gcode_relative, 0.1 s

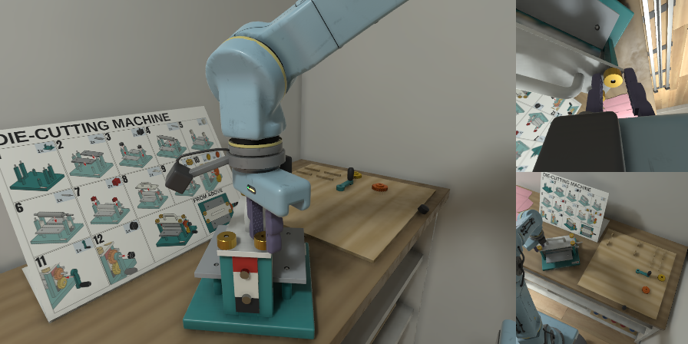R 452 216 145, -1 0 -100, -96 29 1, 29. Base. Camera 227 464 336, 64 -70 -32, -75 -66 -3

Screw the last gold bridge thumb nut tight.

G91 G1 X-0.3 Y2.6 Z-0.2 A0.5 B0.0 C11.7 S29.0
